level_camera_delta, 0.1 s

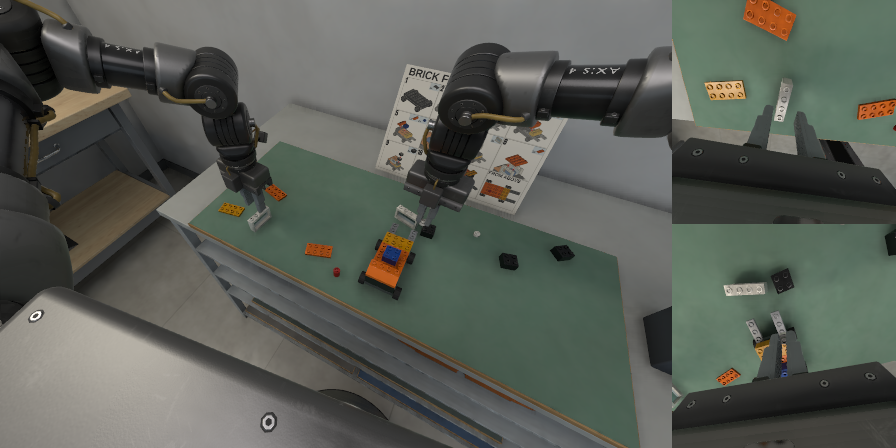R 191 450 373, 0 100 0, 84 0 -55, 8. L -196 485 448, 0 100 -1, 83 0 -56, 29. Base. Head 19 52. Camera 584, 0 78 62, 100 0 0

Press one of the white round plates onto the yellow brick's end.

R450502497500493501492 L498504502500500500500
